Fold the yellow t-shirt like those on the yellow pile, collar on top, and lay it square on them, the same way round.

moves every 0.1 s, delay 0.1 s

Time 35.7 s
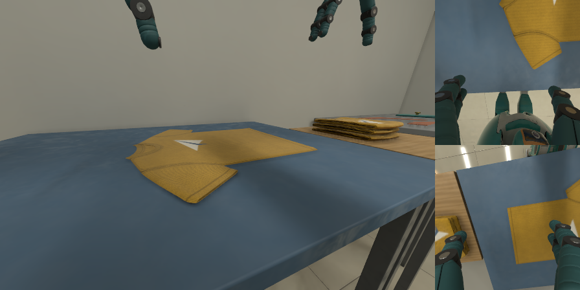C516 R572464346500600500403500474126t500425646i512574647m488574647e519418295 L466484287500600500597500526126t500575645i512426647m488426647e394437267 E485517

hold
R500497500e499502502 L500497500
R500490499e497503505 L500491499e501502504
R500482499501500500500e497499506 L500483499501500500500e502500505
R501476499e500493505 L500477500e503491502
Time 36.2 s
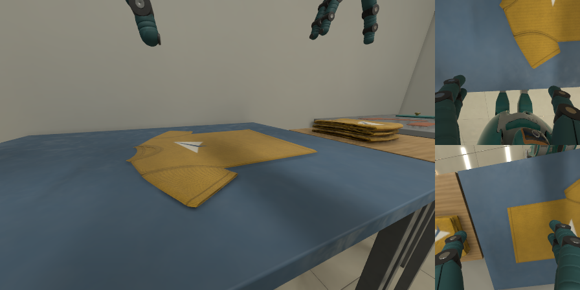C516 R572463345500600500403500474126t500425646i512574647m488574647e518422296 L466483287500600501597500526126t500575645i512426647m488426647e395440268 E485517

R501471499501500500500e502490503 L500471499501500500500e504485499
R500472499e504488502 L500472499e504484498
R500477499e504488500 L500477499e504483496
R500481499500500501500e504489499 L500482500501500501500e503484495
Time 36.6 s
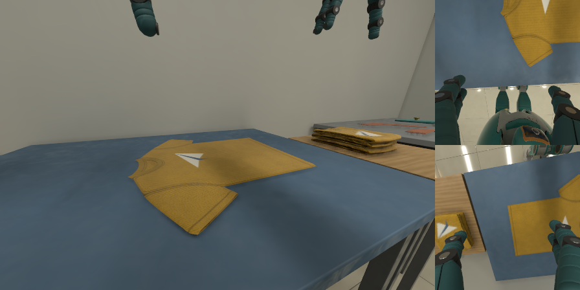C516 R573462344500600501403501474126t500425646i512574647m488574647e520427295 L466482285500600502597500526126t500575645i512426647m488426647e396444265 E485517

R500482499e504488498 L500482500e503483494
R501482499501500500500e504488497 L501483499e503483492
R500482499e506489497 L500482499e503483490
R500480500e509489496 L500480500e504481488
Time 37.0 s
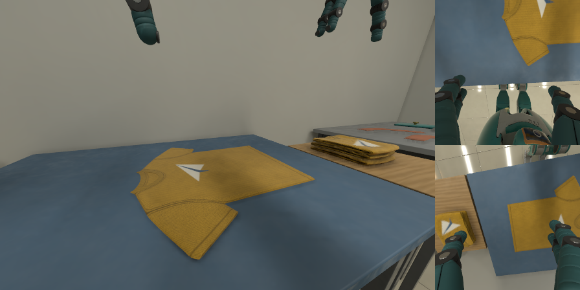C516 R573464342500600502403500474126t500425646i512574647m488574647e522433293 L467484283499600503597500526126t500575645i512426647m488426647e398447261 E485517

R500485501499500500500e512494497 L500484501499500500500e504484487
R500493503498500500500e513500497 L499491502498500499500e505489486
R499502504498500500500e512508500 L499499502498500499500e503497490
R499507503e506512503 L499504502e502504497
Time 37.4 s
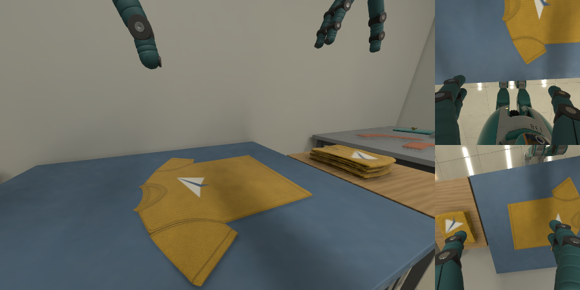C516 R573472342500600500403500474126t500425646i512574647m488574647e528444291 L467491283500600501597500526126t500575645i512426647m488426647e400454254 E485517

R499505502499500500500 L499504501499500500500
hold
hold
hold
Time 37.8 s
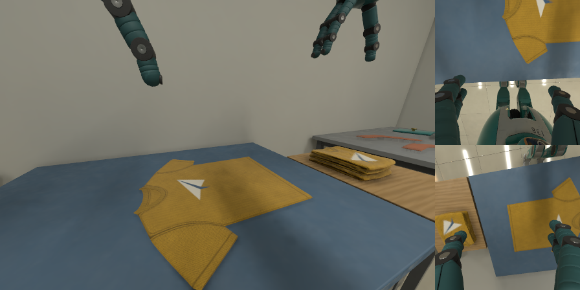C516 R573473343500600499403500474126t500425646i512574647m488574647e528446292 L466493284500600500597500526126t500575645i512426647m488426647e400455255 E485517

E490497
E466488
E439479
E425475
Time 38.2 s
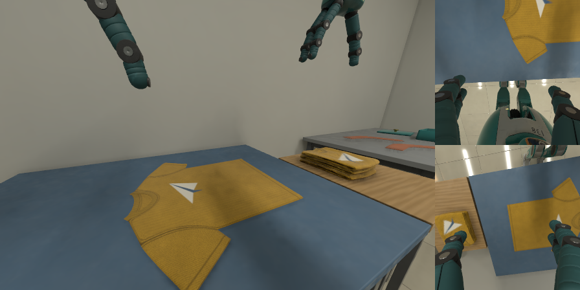C514 R559474350500600499407500463126t500425646i512574647m488574647e520447295 L460493279500600500593500537126t500575645i512426647m488426647e398456243 E478514

E433478
hold
hold
R500500500
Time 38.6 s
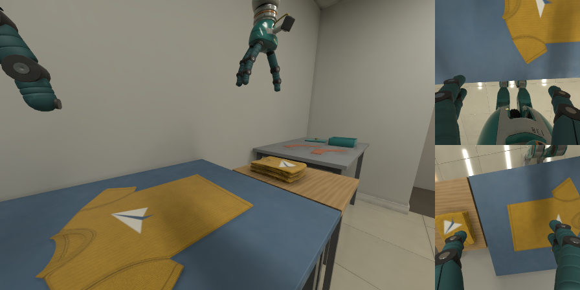C510 R529476360500600500418500443126t500425646i512574647m488574647e504449298 L449495269500600500582500557126t500575645i512426647m488426647e397458219 E465510

hold
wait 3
E504505
E520525
E545557
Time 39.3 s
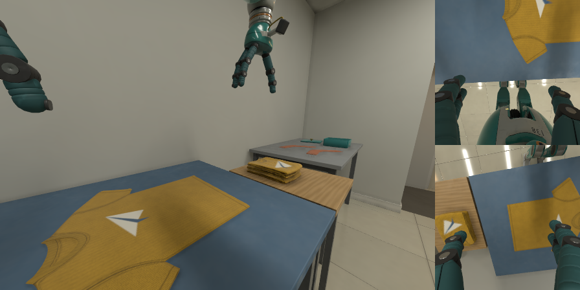C510 R530476360500600500417500444126t500425646i512574647m488574647e505449297 L449495269500600500583500556126t500575645i512426647m488426647e397457220 E466511

E571591
E589615
E596623
E588614
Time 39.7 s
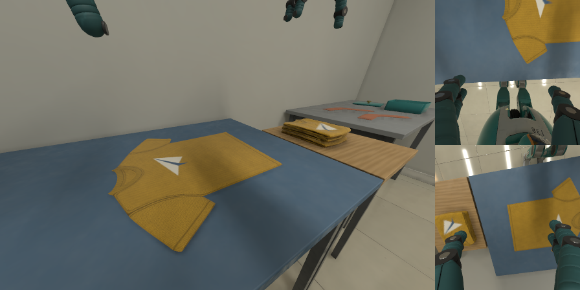C532 R569467346500600500404500471126t500425646i512574647m488574647e526440294 L464486283500600500596500529126t500575645i512426647m488426647e399449252 E483533

E569588
E541553
hold
hold
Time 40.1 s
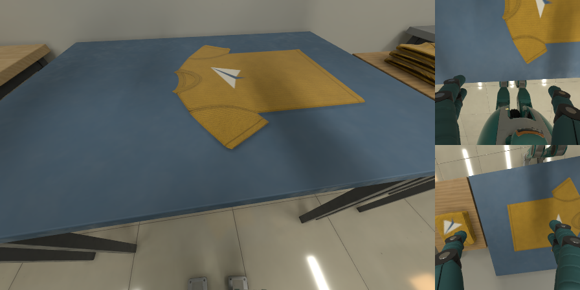C553 R599459326500600500400500499126t500425646i512574647m488574647e543432288 L481478295500600500600500501126t500575645i512426647m488426647e410441283 E499554

hold
hold
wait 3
B502497501
B504492502
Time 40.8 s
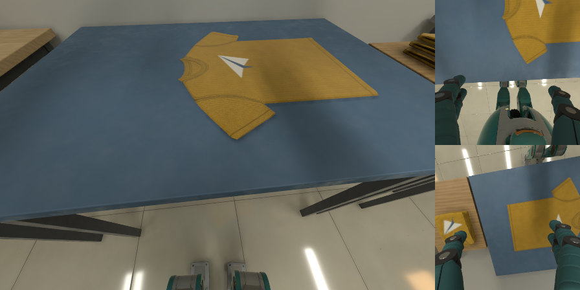C554 R600459325500600500400500500126t500425646i512574647m488574647e544432288 L482478295500600500600500500126t500575645i512426647m488426647e411441285 E500555

L502500501 B506486504
B509481505
B511477506
B513473507
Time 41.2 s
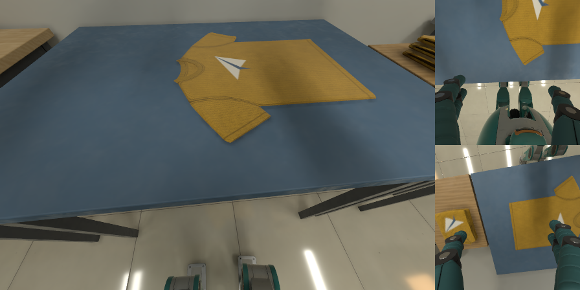C554 R600459325500600500400500500126t500425646i512574647m488574647e545432288 L482478295500600500600500500126t500575645i512426647m488426647e412441285 E500555

B515470509
B516467509
B517465509
B518465510
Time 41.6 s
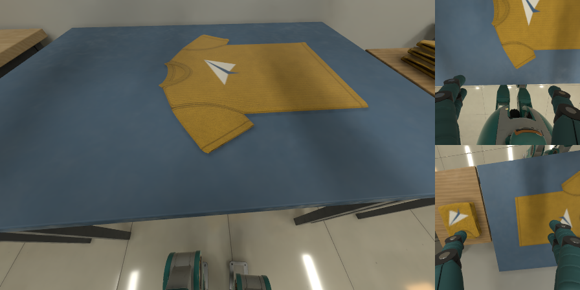C554 R600459325500600500400500500126t500425646i512574647m488574647e546432289 L482478296500600500600500500126t500575645i512426647m488426647e413441286 E500555

B518465510
B517465510
B516467509
B515469509
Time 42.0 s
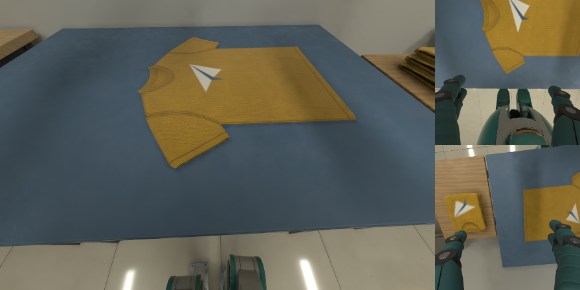C554 R600459325500600500400500500126t500425646i512574647m488574647e545432288 L482478296500600500600500500126t500575645i512426647m488426647e413441285 E500555

B514472508
B512476507
B509480505
B507485504
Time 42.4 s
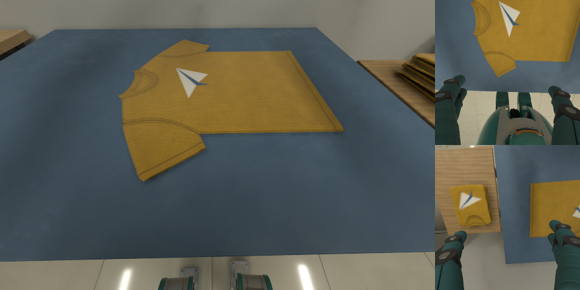C554 R600459325500600499400500500126t500425646i512574647m488574647e544432288 L482478296500600500600500500126t500575645i512426647m488426647e412441285 E500555

B505490503
B502495501
hold
hold
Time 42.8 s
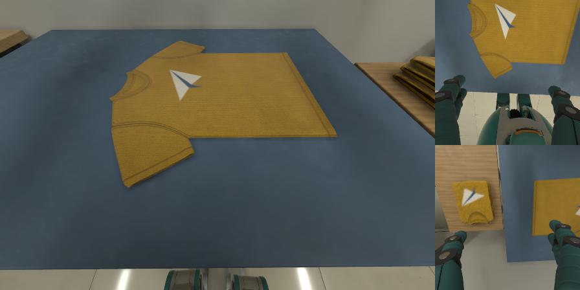C554 R600459325500600500400500500126t500425646i512574647m488574647e544432287 L482478296500600500600500500126t500575645i512426647m488426647e411441285 E500555

hold
hold
hold
hold
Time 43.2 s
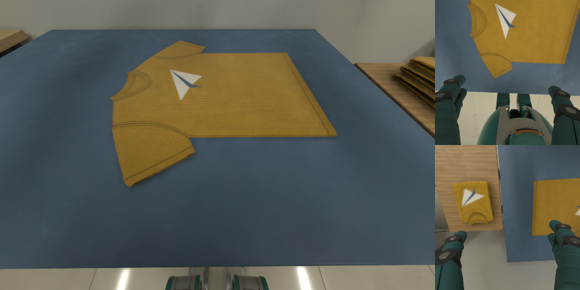C554 R600459325500600500400500500126t500425646i512574647m488574647e544432288 L482478296500600500600500500126t500575645i512426647m488426647e411441285 E500555

R500499500
R501498501501502499500
R502498502501503498500
R503497503502504497500e500505502
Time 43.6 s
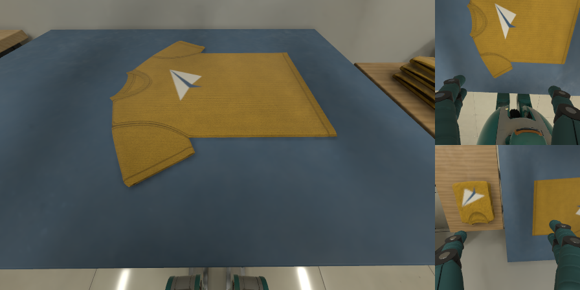C554 R601458325501600500400501502126t500425646i512574647m488574647e544432288 L482478295500600500600500500126t500575645i512426647m488426647e411441285 E500555

R503496504502506496500
R504495505503508496500e501507502
R504492507504508495500e502507502
R504492508504509494500e501508502
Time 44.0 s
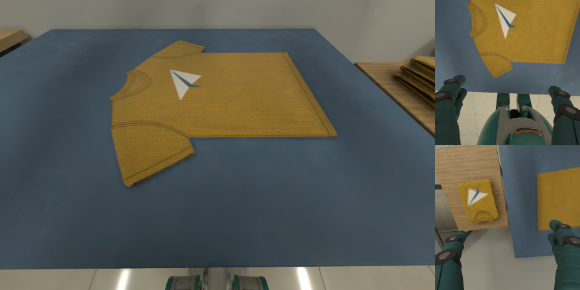C554 R602456327507600504401507512126t500425646i512574647m488574647e544435288 L482478295500600500600500500126t500575645i512426647m488426647e411441285 E500555

R504492509505510493500e501510503
R503491510506511493500e501511503
R502490511506512492500e501511503
R501489512507512492500e501513503
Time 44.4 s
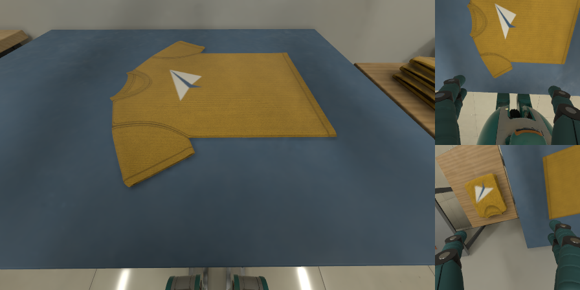C554 R604452332519598510405515529126t500425646i512574647m488574647e545439290 L482478295500600500600500500126t500575645i512426647m488426647e411441285 E500555

R499489513508512492500e501514503
R496489515509512491500e500515503
R493489517510512491500e500516503
R489490518511511491500e500518503
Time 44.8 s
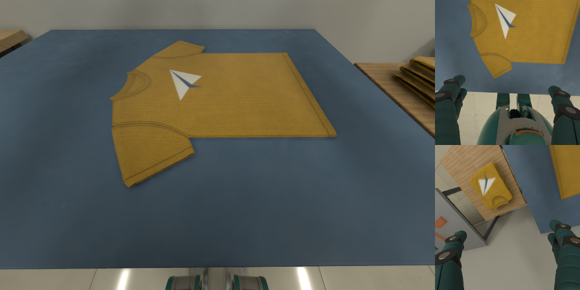C554 R603447338534592517415523548126t500425646i512574647m488574647e545446291 L482478295500600500600500500126t500575645i512426647m488426647e411441285 E500555

R486492519511510491500e500519502
R482495521511510492500e500519502
R478499522511509492500e500521501
R474503523512508492500e500523501
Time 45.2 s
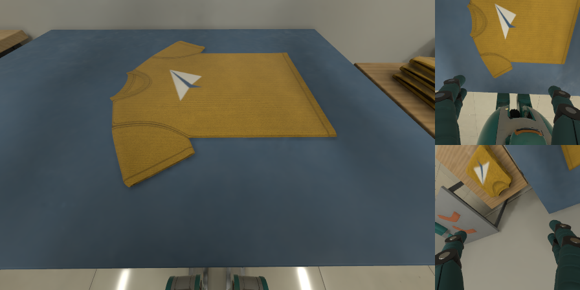C554 R597444347550583524428524565126t500425646i512574647m488574647e545454292 L482478296500600500600500500126t500575645i512426647m488426647e411441285 E500555

R470505523512506493500e500522500
R466513523511505494500e500524500
R463519522511504495500e499525499
R460525521511503496500e499526497
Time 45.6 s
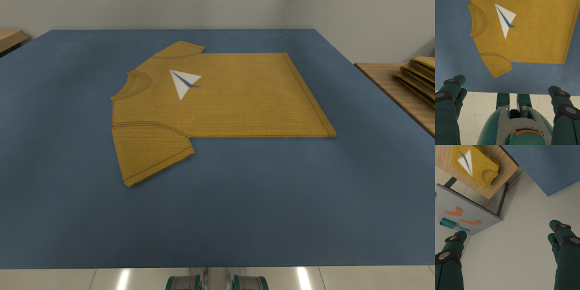C554 R583447358561572533437520575126t500425646i512574647m488574647e545465292 L482478296500600500600500500126t500575645i512426647m488426647e411441285 E500555

R457531519510502497500e500526497
R455539516508502498500e500526496
R455545514507501500500e501526495
R456548512507499502500e503524495
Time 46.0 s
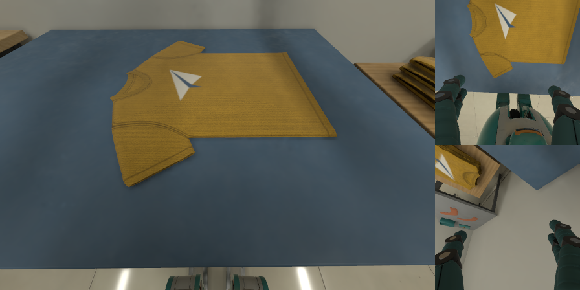C554 R564462366566564540440512579126t500425646i512574647m488574647e545476290 L482478296500600500600500500126t500575645i512426647m488426647e411441285 E500555

R459550510506498504500e506521495
R464549509505498506500e510515497
R472544508504497509500e515508500
R481538507501497511500e518502502
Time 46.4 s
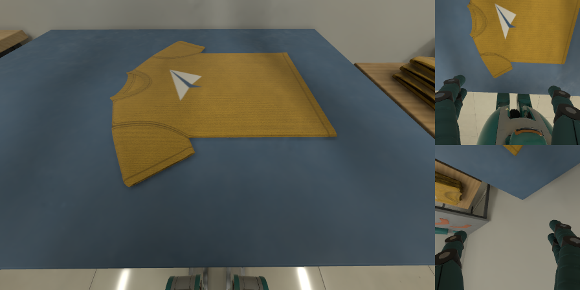C554 R546484370561563547438502578126t500425646i512574647m488574647e548483289 L482478295500600500600500500126t500575645i512426647m488426647e411441285 E500555

R488530506499498512500e520496504
R494525504498500513500e521492505
R498520503497501513500e521490504
R501517501496502513500e521488504
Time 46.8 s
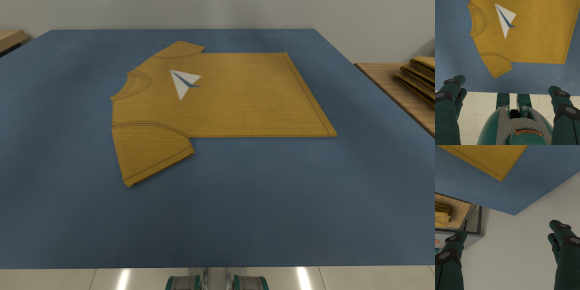C554 R541498372549573547438492578126t500425646i512574647m488574647e557480290 L482478296500600500600500500126t500575645i512426647m488426647e411441285 E500555

R503518498495503513500e521488503
R505516496495505513500e521488502
R506514495494506513500e520487501
R508515492493507513500e519488501
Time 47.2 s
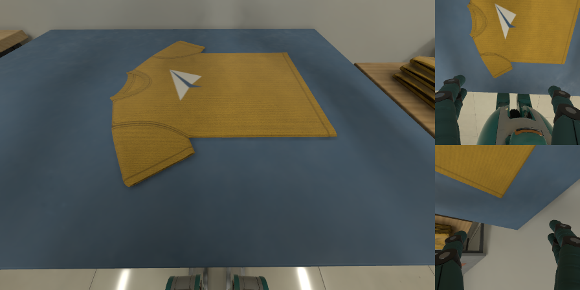C554 R542506371537584539445486582126t500425646i512574647m488574647e566475291 L482478295500600500600500500126t500575645i512426647m488426647e411441285 E500555

R509513491493508512500e519488500
R509511491494509512500e518488500
R509511490493510511500e516490499
R509509489493510510500e515490499
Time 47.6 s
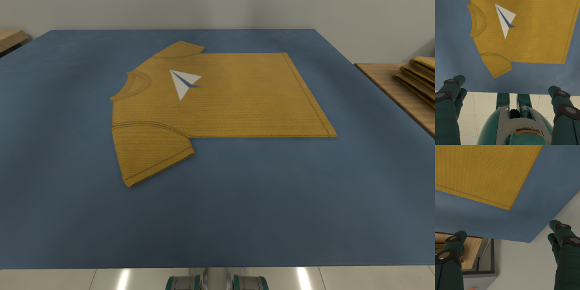C554 R546512367525593526459486590126t500425646i512574647m488574647e573470291 L482478296500600500600500500126t500575645i512426647m488426647e411441285 E500555

R509507490494510510500e515491498
R509505490494511509500e514491498
R508505490494510509500e512491498
R507505491494510508500e511493498
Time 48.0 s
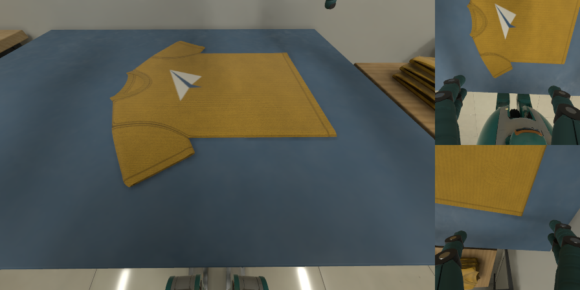C554 R550515362515598514475490596126t500425646i512574647m488574647e580466290 L482478296500600500600500500126t500575645i512426647m488426647e411441285 E500555

R507502492495509507500e510493498
R506503493495508506500e509495498
R505500494496508505500e508494498
R505500494497507505500e507495498
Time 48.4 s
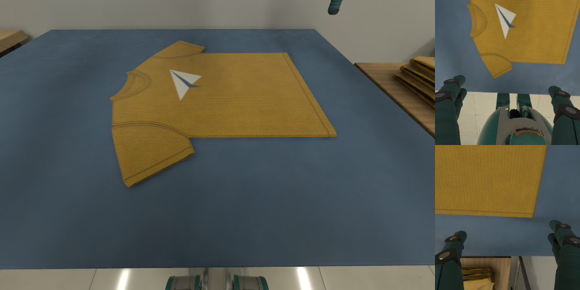C554 R552516358506600505490496599126t500425646i512574647m488574647e584463289 L482478296500600500600500500126t500575645i512426647m488426647e411441285 E500555

R504500495497505504500e506496498
R503500496498504503500e504497499
R502502497498504502500e503500500
hold
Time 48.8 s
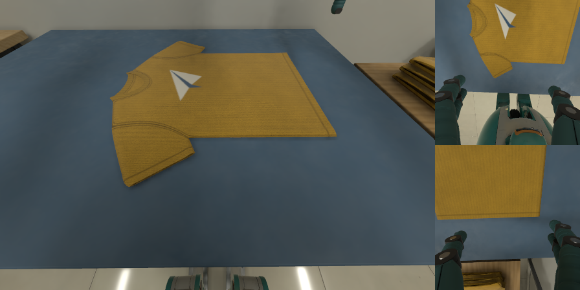C554 R554517356501600501498499600126t500425646i512574647m488574647e586462289 L482478296500600500600500500126t500575645i512426647m488426647e411441285 E500555

R501501499499501501500
R500500500
hold
hold
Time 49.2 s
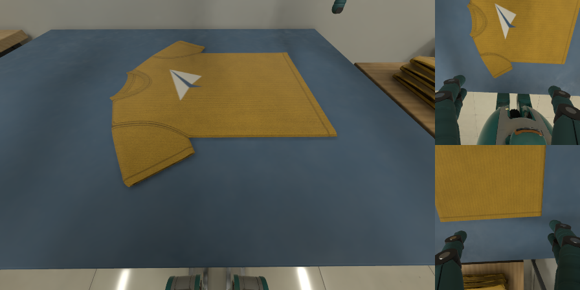C554 R554517356500600500500500600126t500425646i512574647m488574647e586462289 L482478295500600500600500500126t500575645i512426647m488426647e411441285 E500555

hold
R500501500t500508500i500492500m500492500 L499502501500499500500t500492500i500508500m500508500
R500502500t500512500i500488500m500488500 L498504503500498500500t500488500i500512500m500512500e497495497
R500503501t500511500i500489500m500489500 L496507507500495500500t500489500i500511500m500511500e494492495
R500504501t500508499i500490499m500490499 L494509511500493500500t500491500i500511500m500511500e494496496
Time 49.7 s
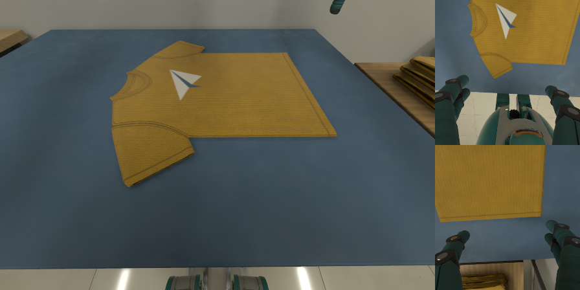C554 R554517356500600500500500600112t500435646i512564647m488564647e586463289 L482479296500600500600500502112t500566646i512436647m488436647e410439284 E500555

R500507501t500507500i500489500m500489500 L492515514500490500500t500493500i500511500m500511500
R499508502t500506500i500489500m500489500 L490518517500488500500t500494500i500511500m500511500
R499509502t500506500i500488500m500488500 L488521520500486500500t500494500i500511500m500511500
R500509502t500507500i500489500m500489500 L487523522500485500500t500494500i500511500m500511500
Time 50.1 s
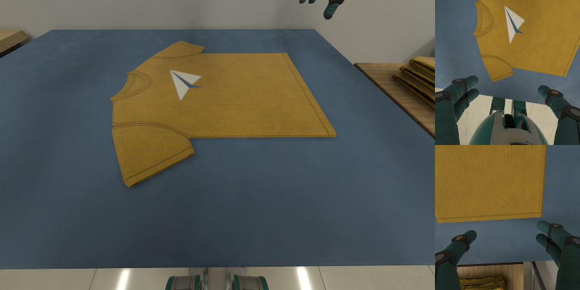C554 R554520357500600500500500600091t500443646i512551647m488551647e584464289 L478486303500600500598500518091t500557646i512449647m488449647e407443283 E500555

R500510502t500508500i500489500m500489500 L487524523500484500500t500493500i500511500m500511500
R499510502t500508500i500488500m500488500 L487524523501484500500t500492500i500511500m500511500
R499511502t500509500i500488500m500488500 L487524523501484500500t500491500i500512500m500512500
R500510502t500509500i500495500m500495500 L487523523500484500500t500491500i500505500m500505500
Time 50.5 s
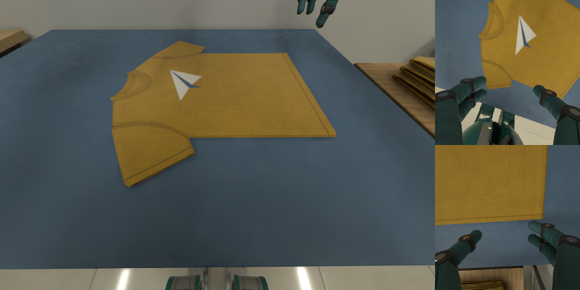C554 R554525358500600500500500600068t500452646i512537647m488537647e583467289 L472497313500600500591500541069t500548646i512462647m488462647e404448283 E500555

R500510502t500509500i500496500m500496500 L487523523500484500500t500491500i500505500m500505500
R500510502t500511500 L487524522501484500500t500490500
R500510502t500506499i500492499m500492499 L487524522501484500500t500498499i500504499m500504499
R499510502t500502500i500499500m500499500 L487524523500484501500t500488497i500512497m500512497
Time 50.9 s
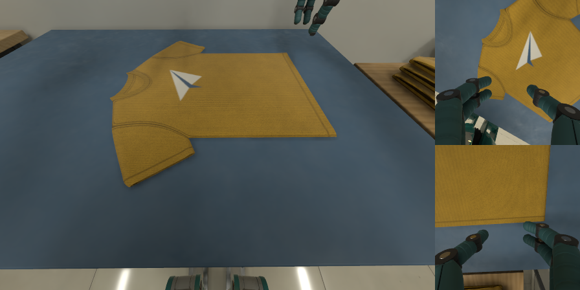C554 R554529358500600500500500600050t500464646i512532647m488532647e581469289 L466507324500600500578500563052t500537646i512468647m488468647e403454283 E500555

R499510502t500506499i500496499m500496499 L487524523500484500500t500497499i500502499m500502499
R500511502t500503500i500502500m500502500 L487524523501484500500t500488498i500507499m500507499
R500510502t500502500i500502500m500502500 L487524522501484500500t500501501i500495501m500495501
R500510502 L487524522500484500500i500495501m500495501
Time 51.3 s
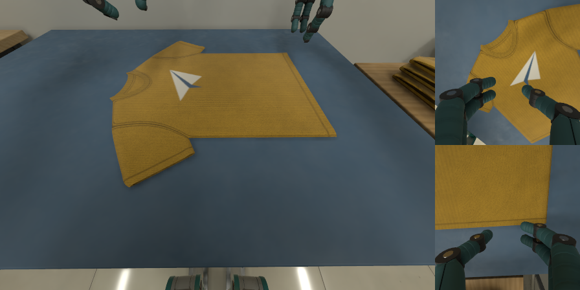C554 R553534359500600500500500600043t500469645i512529646m488529646e579471290 L461518334500600500560500580036t500528644i512475645m488475645e405459284 E500555

R499510502 L487524523500484500500
R499511502 L487524523500484501500
R499510502 L486523523501484501500
R500510502 L487524522501485500500
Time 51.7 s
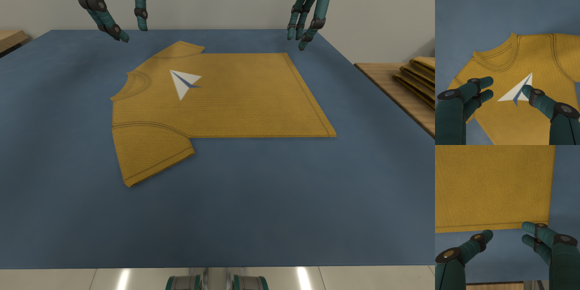C554 R553538360500600500499500600045t500468645i512531646m488531646e577473290 L455528344500600499539501592045t500532645i512470646m488470646e410465286 E500555

R500510502 L487524522501485500500
R500510502 L487523522501484500500
R500509502 L489521521500485500500
R499508501 L490520518500487501500
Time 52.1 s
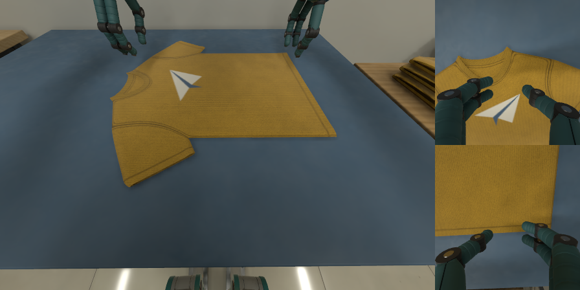C554 R553543361500600500499500600045t500468645i512531646m488531646e574475290 L449538354501600500516500599045t500532645i512469646m488469646e418470288 E500555

R499507501 L492516514501490501500
R500505501 L493512511501492500500
R500503501 L495508508500495500500
R500502501 L498505505500497500500
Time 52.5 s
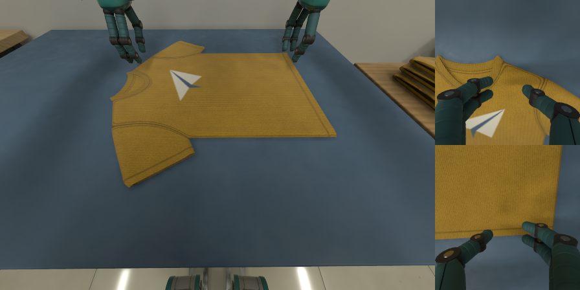C554 R553545362500600500500500600045t500468645i512531646m488531646e572476290 L446545360500600500501500600045t500532645i512469646m488469646e426474290 E500555

hold
hold
R499500500 L499500500
hold
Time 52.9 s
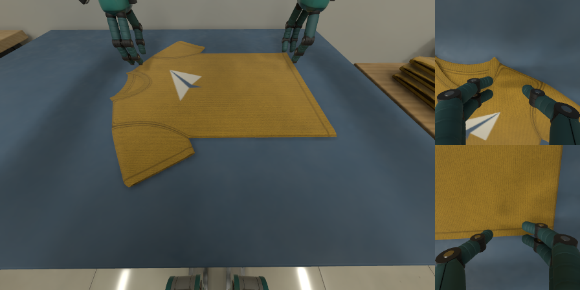C554 R553546362500600500499500600045t500468645i512531646m488531646e571476290 L445546361500600500499500600045t500532645i512469646m488469646e427474290 E500555

hold
hold
R500502500 L500502501
R501505501 L500505502
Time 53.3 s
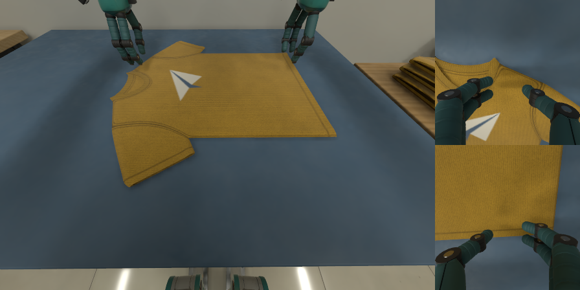C554 R553546362500600500499500600045t500468645i512531646m488531646e571476290 L445546361500600500500500600045t500532645i512469646m488469646e427474290 E500555

R501508502 L501507502
R501508503 L500508502
R500508503 L500509502
R501509503 L499509502
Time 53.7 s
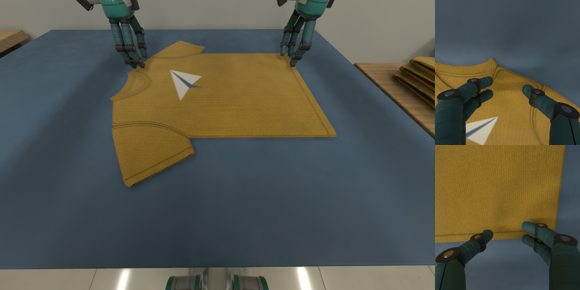C554 R553549363500600500499500600045t500468645i512531646m488531646e565477291 L445549362500600500500500600045t500532645i512469646m488469646e432476290 E500555

R500508503e487501501 L500507502
R500505502e490500501 L500505502e509503501
Re493500500 L500503501e508501500
R500500501
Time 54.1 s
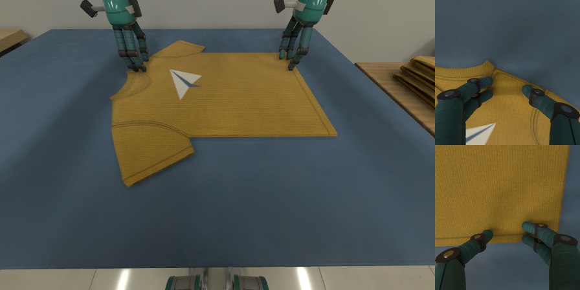C554 R553551364500600500499500600045t500468645i512531646m488531646e560477291 L445551363500600500500500600045t500532645i512469646m488469646e436477290 E500555

hold
hold
hold
hold
R500502500 L500502500
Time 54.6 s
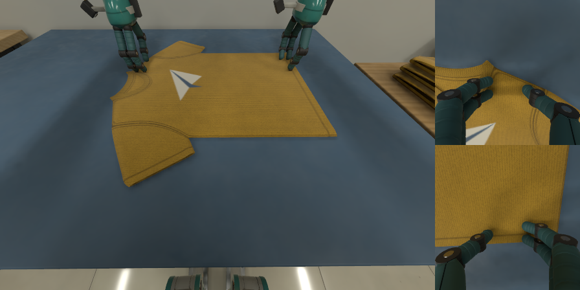C554 R553552364500600500499500600045t500468645i512531646m488531646e558477291 L445552363500600500500500600045t500532645i512469646m488469646e436477290 E500555

R500503500 L500504500
Re501501500
R500501501e504501500 Le504502500
Re502501500 Le506502500
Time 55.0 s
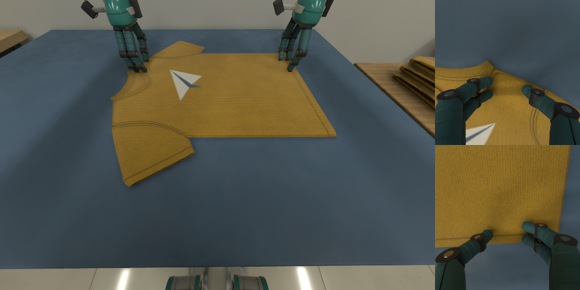C554 R553553364500600500499500600045t500468645i512531646m488531646e558478291 L445552363500600500500500600045t500532645i512469646m488469646e436477291 E500555

Re500500499 L500503500e507502499
Re500500499 Li500500501m500500501e506502499
Re500500499 Le506502499
Re497499499 Lt500501501e506502499
Re494499499 Le506502499
Lm500499500e506502499
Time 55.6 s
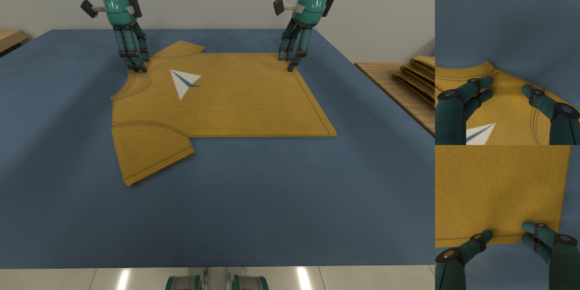C554 R553553364500600500499500600045t500468645i512531646m488531646e557477291 L445552363500600500500500600045t500532645i512469647m488469647e436477291 E500555

Li500499500e506502499
Le506502499
Le506502499
Rm500501501 Le506502499
Le506502499
R499501500 Le507502499
R499503500m500501500 Le507502499
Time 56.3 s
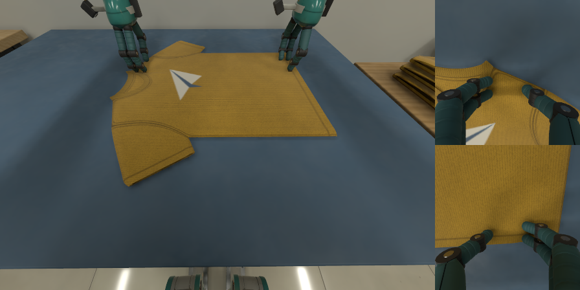C554 R553552364500600500499500600045t500468645i512531646m488531647e556477291 L445552363500600500500500600045t500531646i512469647m488469647e436477291 E500555

R500503500501500500500 Lt500502500e507502499
R500503500
Le503501500
hold
